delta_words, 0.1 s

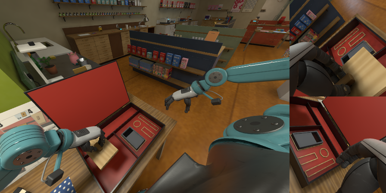R 166 381 335, 0 100 0, -97 0 26, 80, tips 15 -1 125, 21 94 125, 4 94 126. L -196 421 168, 0 100 0, -58 0 -82, 10, tips 16 -33 124, 22 -58 125, 5 -58 125. Base. Head -35 41. Camera 1403, 0 66 75, 100 0 0

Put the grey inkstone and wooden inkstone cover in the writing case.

R right 0 close 1t500500500m500500500 L right 0 close 10t502478492i498513494m500508496 B514452504
